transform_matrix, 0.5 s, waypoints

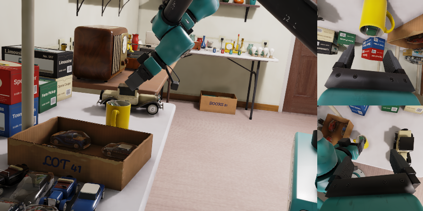R 622 -286 1053, 57 42 -71, 56 -83 -4, 94. L 664 -147 912, 67 22 -71, -32 95 0, 75. Camera 193 904 1135, 33 -91 -25, -93 -36 9
right matrix: 0.599 0.561 0.571 0.622 0.376 -0.827 0.418 -0.286 0.707 -0.036 -0.707 1.053; gripper: 0.094
left matrix: -0.672 -0.318 0.669 0.664 -0.226 0.948 0.223 -0.147 -0.705 -0.001 -0.709 0.912; gripper: 0.075

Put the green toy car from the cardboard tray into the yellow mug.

right matrix: 0.599 0.561 0.571 0.622 0.376 -0.827 0.418 -0.286 0.707 -0.035 -0.707 1.053
left matrix: -0.670 -0.315 0.672 0.620 -0.222 0.949 0.223 -0.160 -0.708 0.000 -0.706 0.942; gripper: 0.094
